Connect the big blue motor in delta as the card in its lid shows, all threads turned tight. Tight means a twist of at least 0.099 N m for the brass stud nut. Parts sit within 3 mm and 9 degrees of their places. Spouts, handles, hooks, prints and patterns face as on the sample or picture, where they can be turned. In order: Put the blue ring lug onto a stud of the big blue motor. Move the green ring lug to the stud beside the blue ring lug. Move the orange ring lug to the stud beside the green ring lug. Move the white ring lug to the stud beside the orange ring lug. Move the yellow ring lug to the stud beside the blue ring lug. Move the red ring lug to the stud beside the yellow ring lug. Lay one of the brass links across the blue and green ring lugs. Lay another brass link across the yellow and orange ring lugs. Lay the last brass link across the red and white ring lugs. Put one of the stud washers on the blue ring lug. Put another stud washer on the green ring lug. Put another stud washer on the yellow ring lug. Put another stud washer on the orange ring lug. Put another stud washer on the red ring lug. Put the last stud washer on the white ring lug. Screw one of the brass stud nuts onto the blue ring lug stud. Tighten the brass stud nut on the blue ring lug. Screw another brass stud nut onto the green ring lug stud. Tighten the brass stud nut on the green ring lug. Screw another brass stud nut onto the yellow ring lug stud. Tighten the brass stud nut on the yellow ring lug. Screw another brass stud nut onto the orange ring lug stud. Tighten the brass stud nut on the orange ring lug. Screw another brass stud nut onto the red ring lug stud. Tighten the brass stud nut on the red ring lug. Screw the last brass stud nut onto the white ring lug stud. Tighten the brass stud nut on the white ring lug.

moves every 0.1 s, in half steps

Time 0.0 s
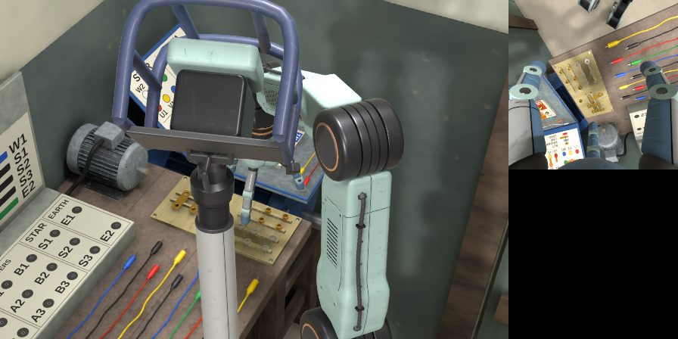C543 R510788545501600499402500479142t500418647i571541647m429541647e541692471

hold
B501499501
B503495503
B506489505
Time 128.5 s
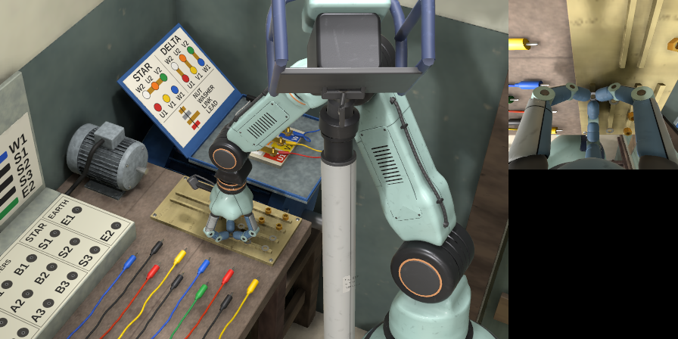C543 R496834558499600501584500554010t500487633i511506633m488507632e549706533

Rt500500499i498499499m501499499
Rt500502497i496497496m504498497
Ri495497495m505497496
Rt500503498i495497496m504498497
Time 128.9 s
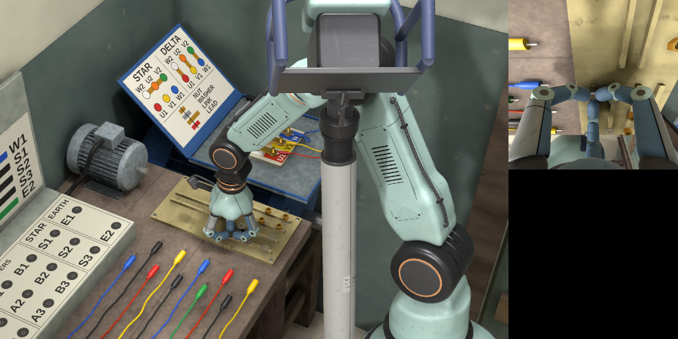C543 R496834558499600501584500554010t500487632i511506633m488507632e549706533

R500500500
R500492500i495498497
R500484500
R501478504
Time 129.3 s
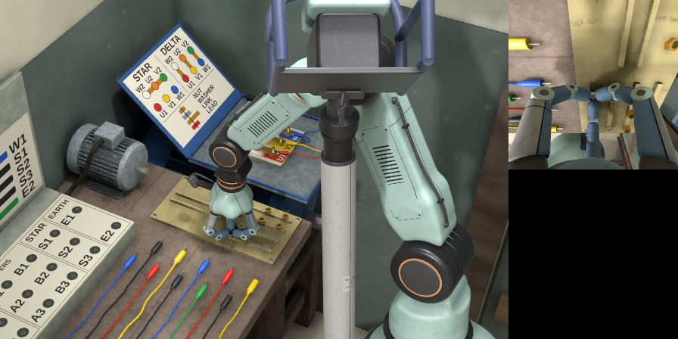C543 R496832558499600501584500554010t500487632i511506633m488507632e550705533

R503472511
R507468532
R515468554
R519470575
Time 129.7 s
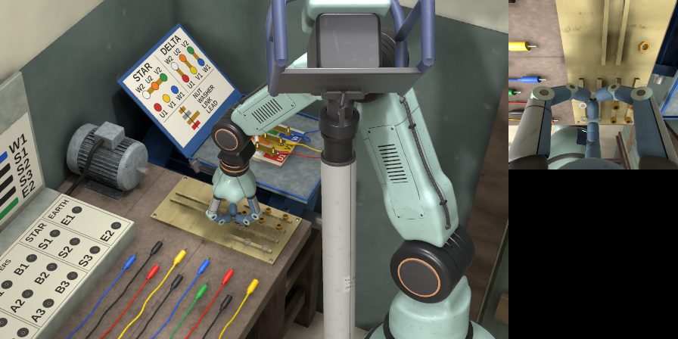C543 R498826565499600501584500554010t500487632i511506633m488507632e554704533

R522474589
R526480599
R528486600
R526490599
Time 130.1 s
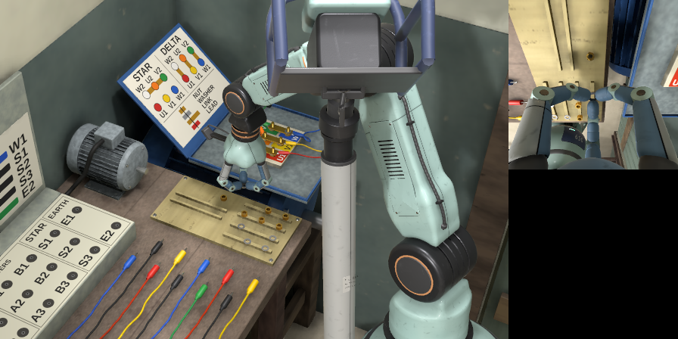C543 R504821586499600500584501554010t500487632i511506633m488507632e555706539

R526492599
R526496599
R528498600
R528500600
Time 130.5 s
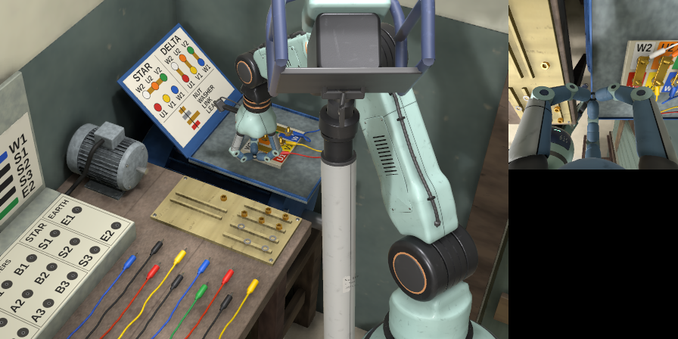C543 R510820608499600500584501554010t500487632i511506633m488507632e555712548

R528502600
R526504599
R526508599
R523512596
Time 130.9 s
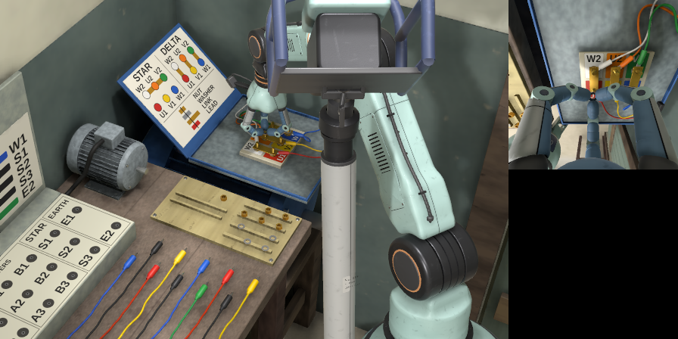C543 R516821630499600500584501554010t500487632i511506633m488507632e554722561

R522514589
R519518572
R515522554
R507524532
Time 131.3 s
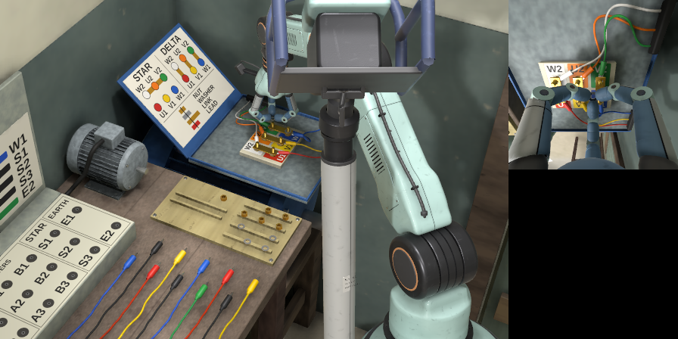C543 R520825646499600500584501554010t500487632i511506633m488507632e554734571

R504522516
R501516504
R500510500i495497496
R500506500
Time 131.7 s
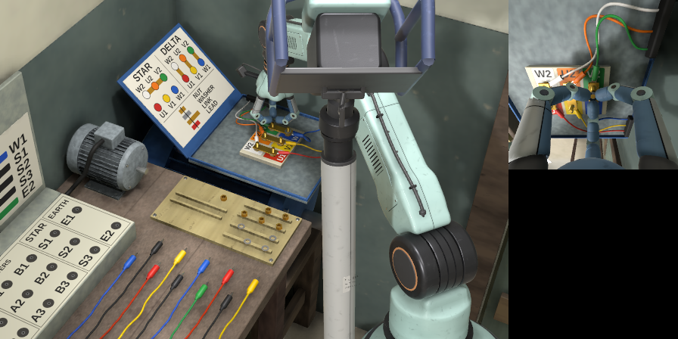C543 R521828648499600500584501554010t500487632i511506633m488507632e554736573

hold
hold
hold
hold
R499504501
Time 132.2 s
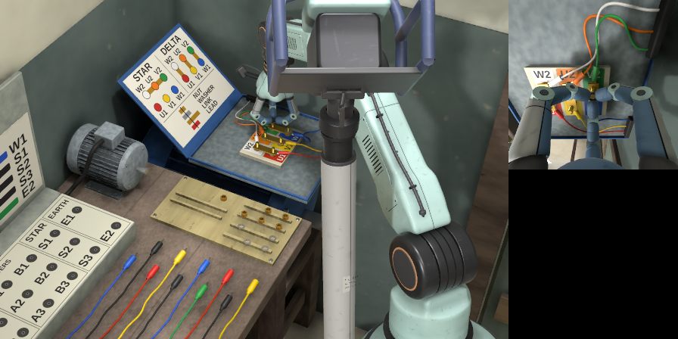C543 R521829648499600500584501554010t500487632i511506633m488507632e554736573

R499508501
R499510501
R499508501
R500506500
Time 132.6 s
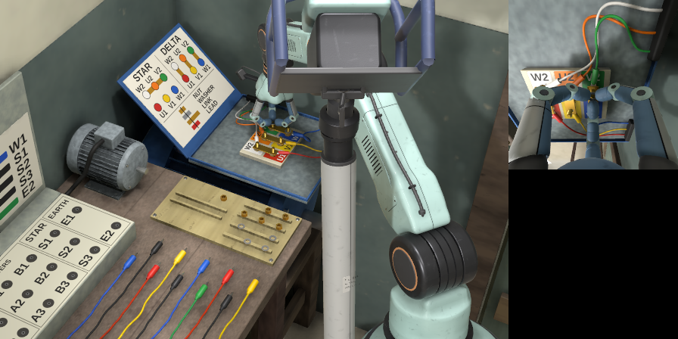C543 R520831648499600500584501554010t500487632i511506633m488507632e554738573

R500504500
R500502500
hold
hold
Rt500501499i498498498m502499499
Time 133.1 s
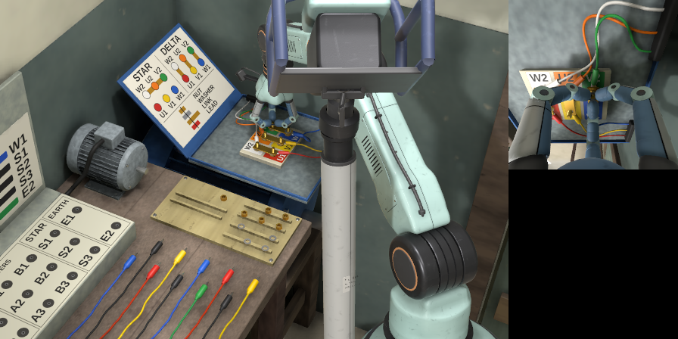C543 R520831648499600500584501554010t500487632i511506633m488507632e553738573

Rt500501500i499500500m501500500
Rt500498500i502501500m498501500
Rt500495500i504502500m496502500
Rt500494500i506504500m495503500
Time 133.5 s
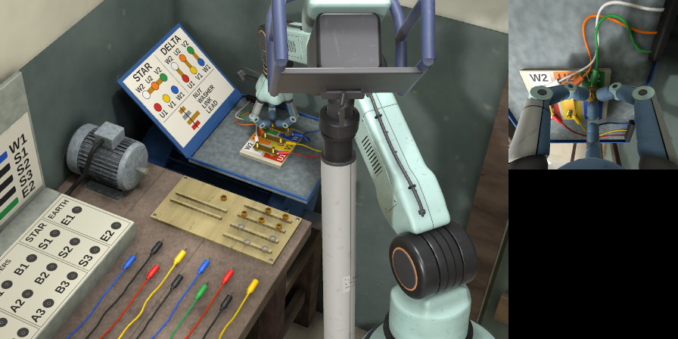C543 R520831648499600500584501554016t500484632i513507633m486508632e554738573

Ri505503500m497502500
hold
hold
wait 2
R500488500
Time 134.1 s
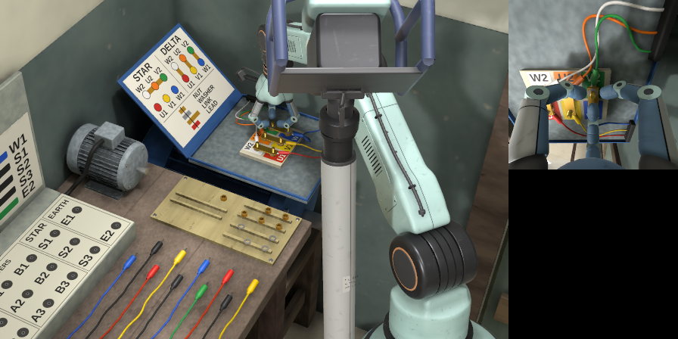C543 R520831648499600500584501554022t500481632i517510633m484509632e554738573

R500474494
R497464472
R491464446
R488468421
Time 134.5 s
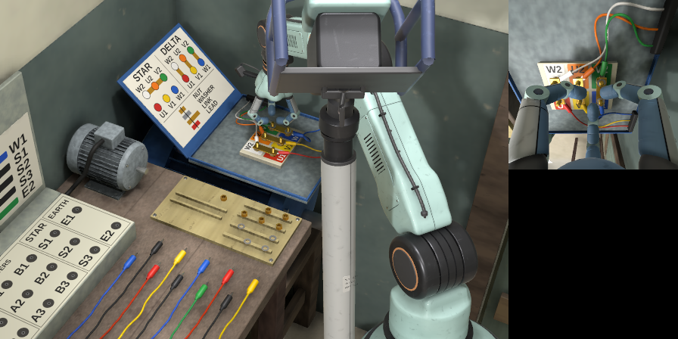C543 R519824642499600501584501554022t500481632i517510633m484509632e554730568

R485474404500502500500
R485480398
R485486395499502499500
R485490395
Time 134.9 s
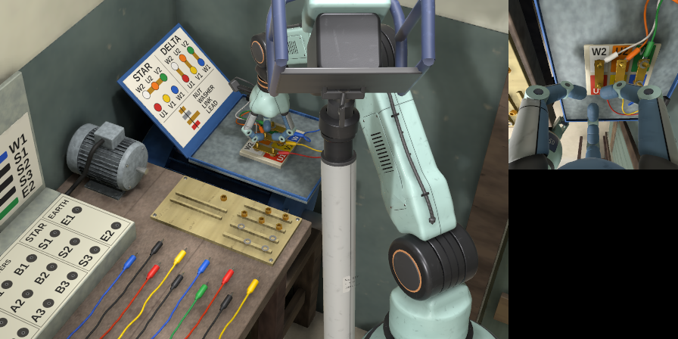C543 R516820620499600501585500553022t500481632i517510633m484509632e556715554

R484494394497502500500
R484496394497504500500
R484498394
R485500395499502501500
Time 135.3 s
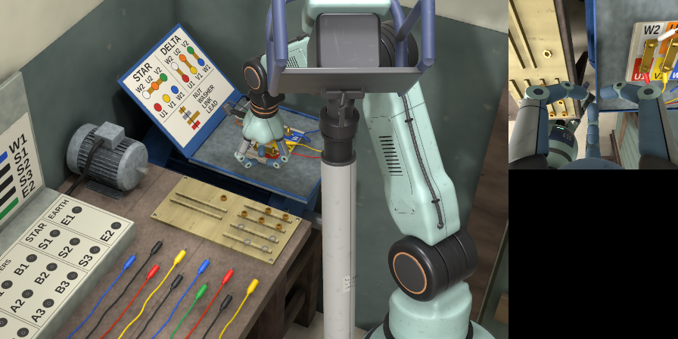C543 R512819597499600501586500552022t500481632i517510633m484509632e558706541

R485502395
R484504394499502499500
R484508397499504499500
R485512398
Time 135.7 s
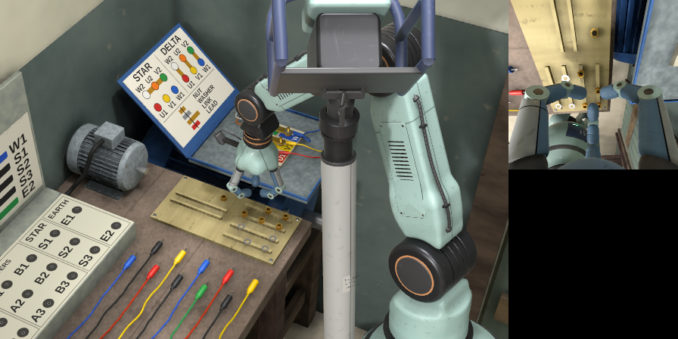C543 R509820573500600502587500550022t500481632i517510633m484509632e561700531

R486514405
R488518418497502500500
R490522436
R494524463499502501500
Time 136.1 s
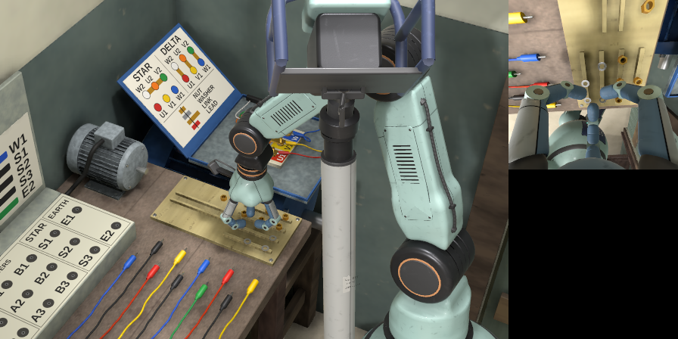C543 R506824555500600501587500549022t500481632i517510633m484509632e561699527

R497522483499502501500
R499516496499502501500
R500512500
R500506500
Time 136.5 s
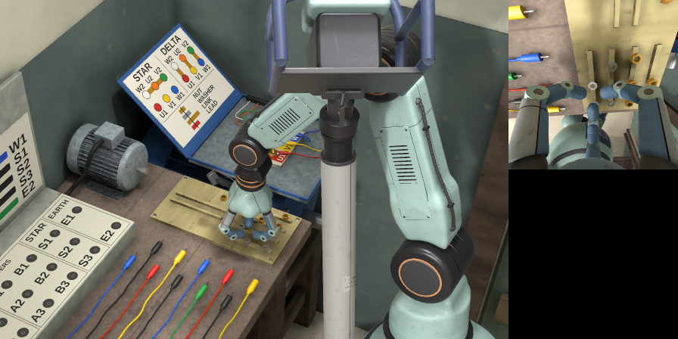C543 R506827553499600501588500548022t500481632i517510633m484509632e559700528

R500502500
hold
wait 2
R500508500
R497518500
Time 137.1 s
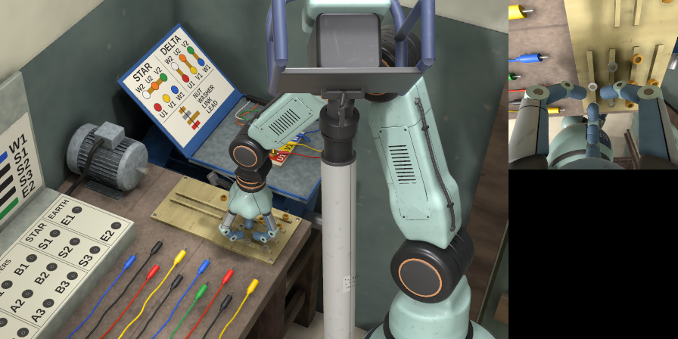C543 R506828553499600501588501548022t500481632i517510633m484509632e558700528

R497522500
R499520501500502500500
R500518500
R500514500
